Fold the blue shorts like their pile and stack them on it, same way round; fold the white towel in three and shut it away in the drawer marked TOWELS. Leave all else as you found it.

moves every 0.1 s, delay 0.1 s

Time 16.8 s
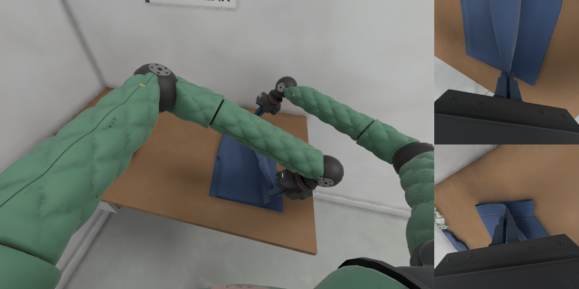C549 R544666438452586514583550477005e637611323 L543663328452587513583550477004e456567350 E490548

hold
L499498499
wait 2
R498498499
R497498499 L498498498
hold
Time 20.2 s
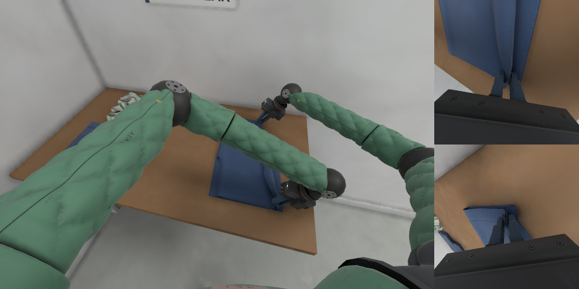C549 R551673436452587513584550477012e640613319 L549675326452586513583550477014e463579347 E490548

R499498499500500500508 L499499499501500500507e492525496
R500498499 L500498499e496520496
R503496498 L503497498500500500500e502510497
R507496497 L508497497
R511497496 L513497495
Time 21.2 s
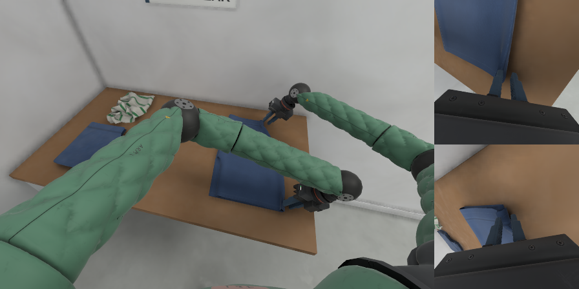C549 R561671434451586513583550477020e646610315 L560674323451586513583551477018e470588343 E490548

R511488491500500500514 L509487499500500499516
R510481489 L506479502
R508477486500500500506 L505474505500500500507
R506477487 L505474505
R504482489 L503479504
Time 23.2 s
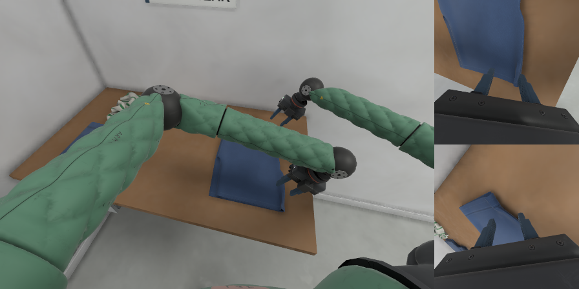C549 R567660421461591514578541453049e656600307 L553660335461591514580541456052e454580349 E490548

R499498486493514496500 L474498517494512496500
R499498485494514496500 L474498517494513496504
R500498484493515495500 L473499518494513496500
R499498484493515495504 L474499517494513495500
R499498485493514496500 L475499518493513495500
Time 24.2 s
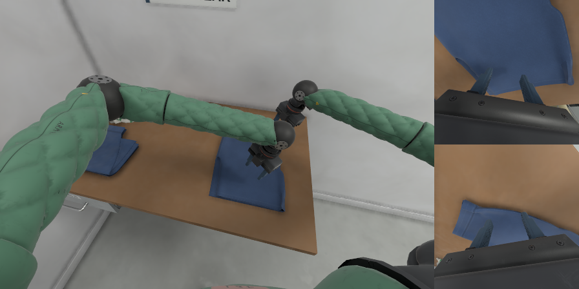C549 R567660406480598506547515413062e659598306 L529660354480598506554516418060e418575351 E490548

R496500482498513497500 L483500516497514497500
R496501480497514497500 L483501518498515497500
R494502479497514497500 L482503519498515497500
R493503478498515497503 L483504519498516497500
R494504477498515496500 L483504520497517497500e484498497
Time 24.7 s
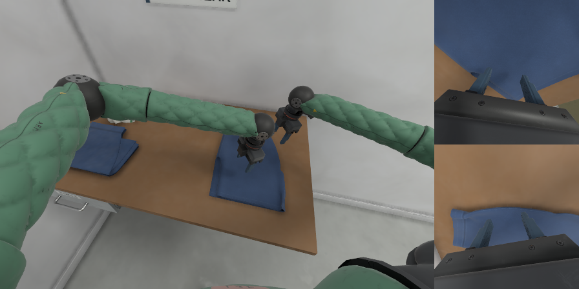C549 R564661397486599506526509404062e660598304 L521662363486599506533510406063e409573350 E490548

R493505475497515496500 L483504521497517497503e486499497
R493505475497515497500 L483505521498517497500e488501497
R493506474497515497500 L484506520498517496504
R494506475498514497500 L485505520498516496500
R493505476498514497503 L486505518498515497500
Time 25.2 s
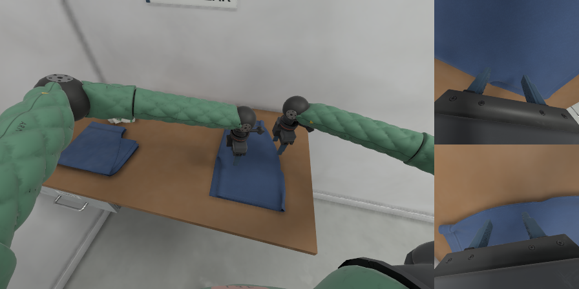C549 R561665385494600504499504400065e661600301 L513665375494600504502504400067e399572348 E490548

R494504479498512497500 L488504516498514498500
R494504481498511497504 L488504515498512498500
R495504483498509498500 L490504512498511497500
R496503485499507498500 L492503509499509498503
R496501488499506499500 L494502507499507499500
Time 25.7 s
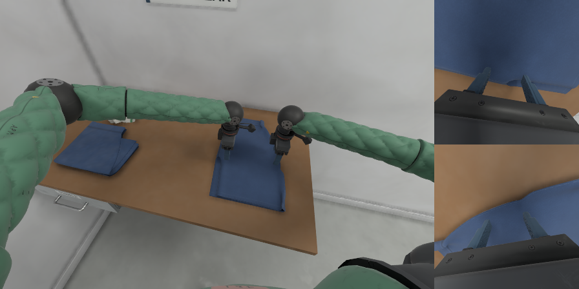C549 R559668375499600501479501402069e661603300 L508668384499600501479500402067e394574347 E490548

R497500493499504499500 L496500504500504499500
R498500496 L497500502500502499500
R499499497500501500500
hold
hold
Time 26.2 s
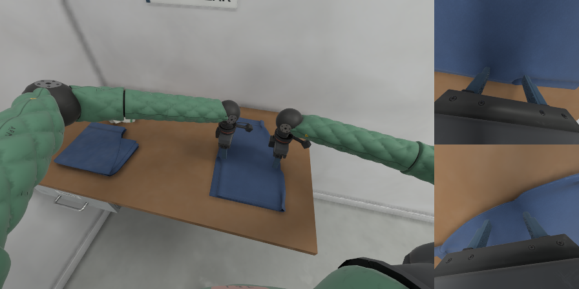C549 R558669372500600500473500404069e661603299 L506669386500600500474500404070e393575346 E490548

hold
hold
R498502500 L499501499
R497505500 L500505500e508504502
R495510500 L501510500
R495512500 L501512500
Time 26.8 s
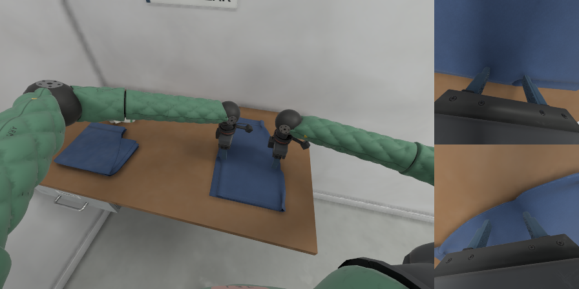C549 R557670372500600500474500404069e660604300 L507671386500600500474500403070e393575346 E490548

R496513500 L500512499
R497510500 L500509499
R497508499 L500507499
R498505499 L500505499
R499503499 L500503499
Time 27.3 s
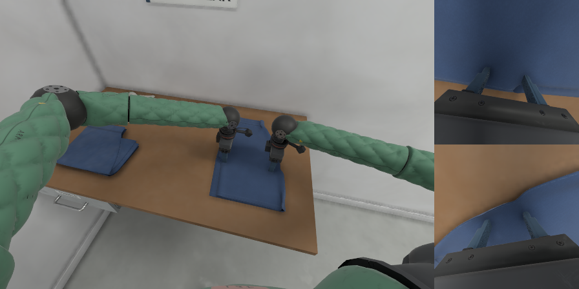C549 R556677373500600500474500404069e658608300 L507677386500600500474500403070e395578346 E490548

R500503499 L499503499
hold
hold
R499503499500500500494 L500503499500500500492
hold
R499502499500500499493
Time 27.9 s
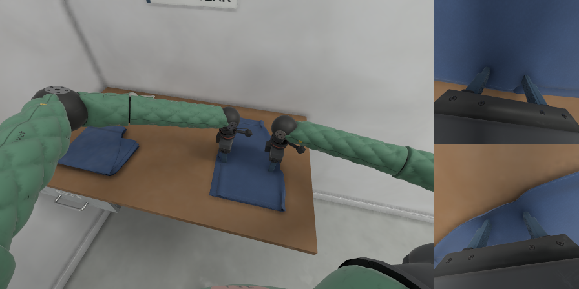C549 R556677374499600500474500404069e658608301 L507677387500600500474500403070e395579347 E490548

hold
R500503499500500500495 L499502498500500500495
hold
R500502498500500500493 L499502498500500500493
hold
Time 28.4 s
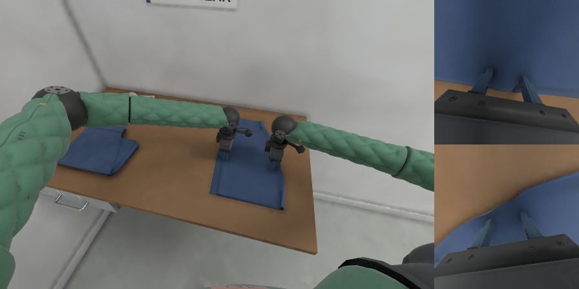C549 R556677374500600500474500404052e658608301 L507677387500600500474500403051e395579347 E490548

R500502499500500500494 L499502498500500500495
hold
R500502499500500499494 L499502498500500500493
hold
R499502498500500500494 L499502498500500500494
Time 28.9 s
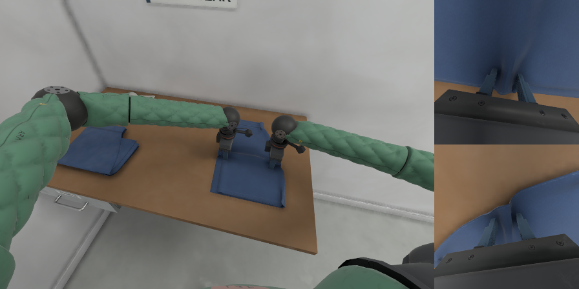C549 R556677374500600500474500404041e658608301 L507677387500600500474500403040e395579346 E490548

hold
R500502499500500500493 L499502498500500500494
hold
R500502499500500500494 L499502499500500500493
hold
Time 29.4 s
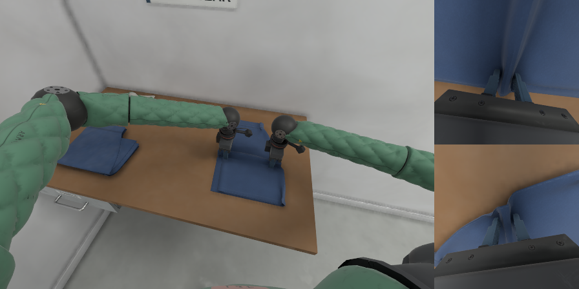C549 R556677374500600500473500404029e658608301 L507677387500600501474501403030e395579346 E490548

R500503498500500499493 L499502498499500501494
hold
R499502499500500500494 L499502498500500500494
hold
R500502499500500500493 L499502498500500500493
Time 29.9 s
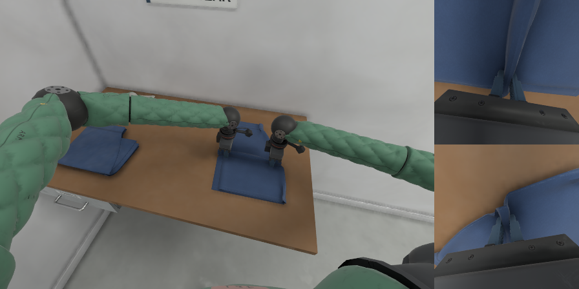C549 R555677373500600500473500404014e658608301 L507677387500600500474500403014e395579346 E490548

R500502498500500500493 L499502498500500500493
R500502499500500500494 L499502498500500500494
R500502499500500500495 L499502498500500500494
R500502499500500499495 L499502498499500500494
hold
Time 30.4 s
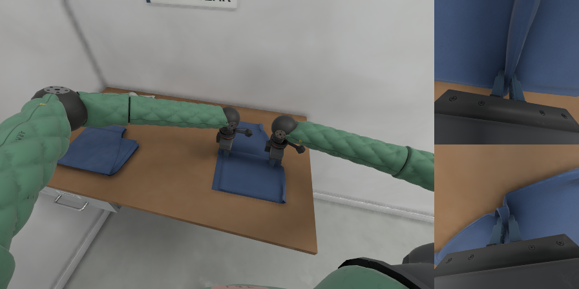C549 R556677373499600500474500404010e658608301 L507677387500600501474501403012e395579346 E490548

hold
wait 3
R500498499 L499498498
R500492499 L499492498
R500483499 L499483498
R500474499 L499474497e501486503
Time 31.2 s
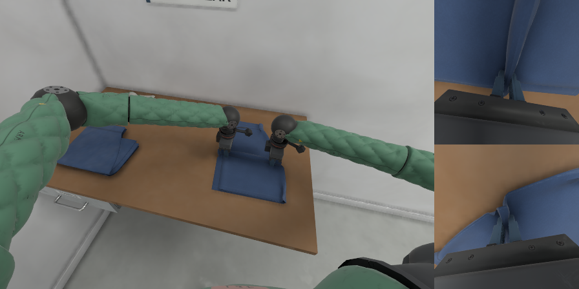C549 R556675373500600500474500404010e658607301 L507675386500600500474500403011e394577346 E490548

R499467498 L499468497
R499463498 L499463498
R499460500 L499461498
R500460500 L499460499
R500462499 L499463499e500482502
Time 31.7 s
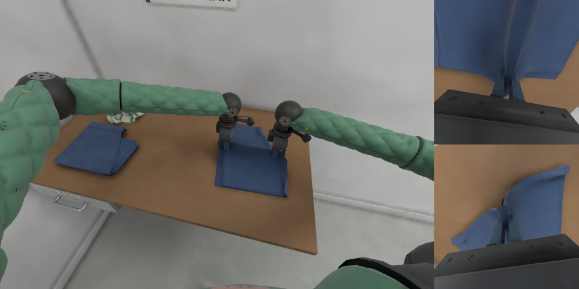C549 R555659373500600500474500404010e660602302 L507659386500600500474500403011e391569347 E490548

R499463499 L499463500
R499464500500500500500 L499464499
R498465499 L498466498500501501500
R497464499 L497465499
R496463500 L496463500500500500500e501483501
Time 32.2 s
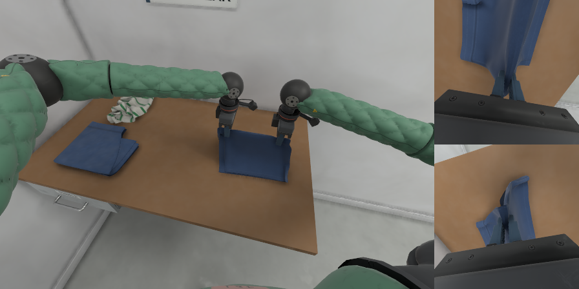C549 R555640373500600500474500404010e661596305 L507641386500600500474500404011e389559347 E490548

R495464501 L495464500e498481500
R494463501 L493463501
R492466501 L492465501
R491469501 L492468502
R491473502e492489516 L491473502
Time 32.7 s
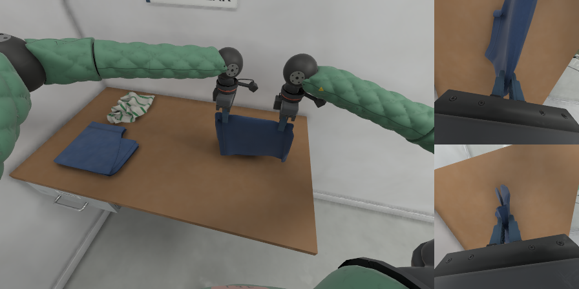C549 R553622374500600500474500404010e658592310 L504622387500600500474500404011e386548346 E490548

R490476502e493483517 L490477503
R486481504e490489518 L486482504
R482485505501500500500e486493520 L482485505501500500500
R475486508e484487525 L475486507
R469486510502500500500e479483530 L469486510502500500500
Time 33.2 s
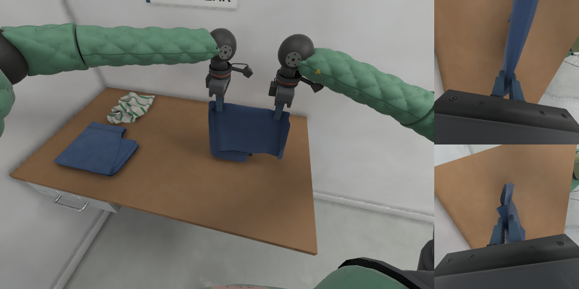C549 R546611377500600501474501404010e653584322 L497611390500600501474501404011e378542342 E490548

R464487512502500500500e473491532 L464488512502500499500
R462490512502500499500e471492532 L462490512503500499500
R462493512502500499500e470491531 L462492512
R462494512503500500500e468495529 L463494512502500500500
R462496513503500500500e466497528 L462496513502500500500
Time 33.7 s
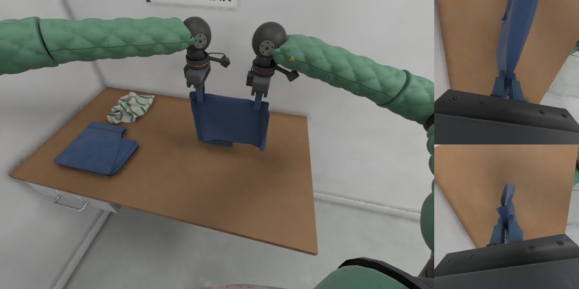C549 R529607383501600503474504404010e642579335 L481607396501600504474504404011e368540336 E490548

R461498512e466489528 L461498513503500500500
R459497513502500500500e463490528 L459498513
R458498514503500500500e461499526 L458498513502500499500
R456498514503500499500e456503526 L456498515503500499500
R454498515503500499500 L454498516
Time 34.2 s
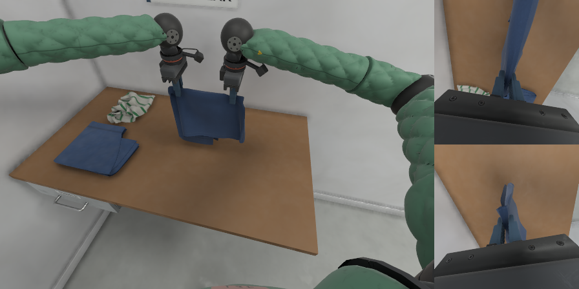C549 R506606393502600508474508404010e621575352 L458606405502600508474508404011e352541326 E490548

R454498515503500500500 L454498515503500500500
R454498515503500500500 L454498515503500500500e484505487
R453497515503500500500e453490521 L453497515503500500500e485504487
R453497515503500499500e453480520 L453497516503500499500e487505487
R454497516503500500500e452485518 L453498516e488508490
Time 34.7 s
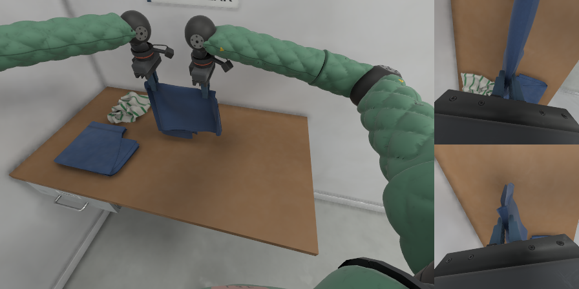C549 R482606402504599512474513404010e598570363 L434606414503599513474513404010e342542317 E490548

R453498516503500500500 L453497516503500500500e490508491
R455499516503500500500 L455498515503500500500e491506491
R457498515 L457498515503500500500
R458497514502500500500 L458497515502500500500
R460497514503500500500 L461497514502500500500
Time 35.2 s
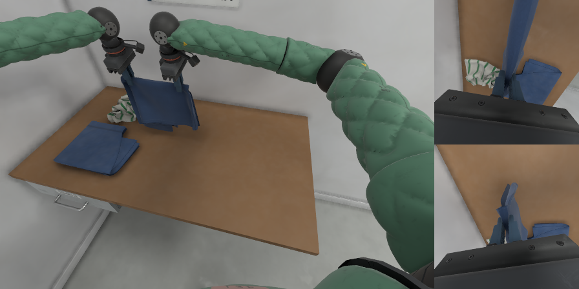C549 R458605411505599515474516405010e575566370 L410606424504599517474517405010e335543309 E490548

R463498513503500500500 L463497513502500500500
R464498513 L463497513502500500500e499506499
R468498512502500500500 L468498512502500500500e501505501
R470498511502500500500 L469498511502499500500e502504502
R472498510502500500500 L471499510502500500500
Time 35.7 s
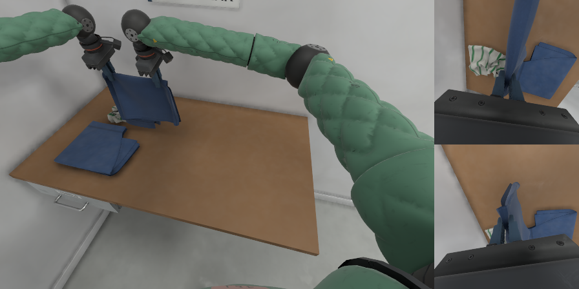C549 R439606419506598519474520405010e555565371 L391606432505598519474520406010e332545306 E490548

R472497511502500500500 L472496511502500500500
R473497511502500500500 L473497510
R472499510502499500500 L472498510502500500500
R472499509 L472499510
R473499509502500500500 L473498510e508506510
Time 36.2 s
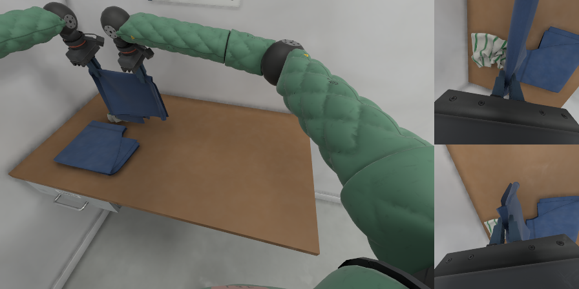C549 R423605425507598521475522406010e538561371 L375606438506597522474523406010e331546304 E490548

R474499510 L474498510501500500500e509505511
R475499510502500501500 L475498510502500500500e509505511
R477500508 L477499508
R478497508502500500500 L478496509
R481497507 L481497507
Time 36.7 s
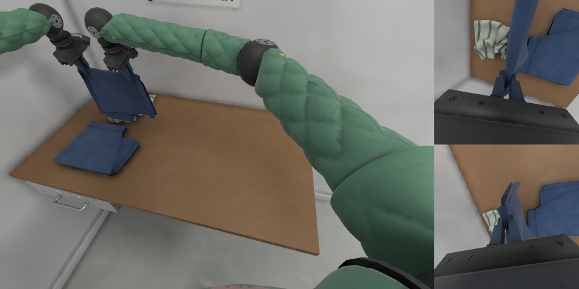C549 R410607431506597523474524406010e522560368 L361607444507597523474524407010e332547305 E490548

R483498506 L483499506502500500500
R486499505 L486499505
R489499503501500500500 L488498503
R493499502 L493497502
R497498501 L496497501
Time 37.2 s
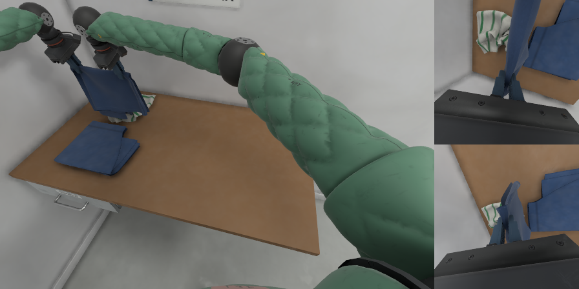C549 R401607435507597524475525407010e513558365 L353607447507597525474526407010e333549306 E490548

hold
hold
R501498498
hold
hold
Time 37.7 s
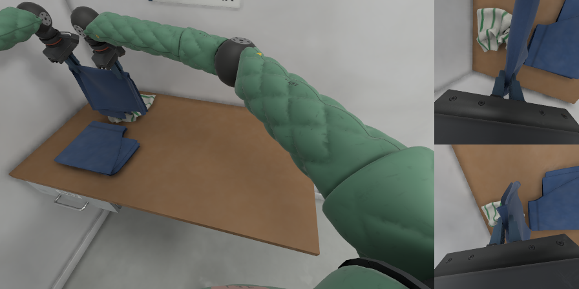C549 R400607435507597525475526407010e511558365 L352607448507597525474526407010e333549306 E490548

L501498499
R503498499
R504498498 L503497499
hold
hold
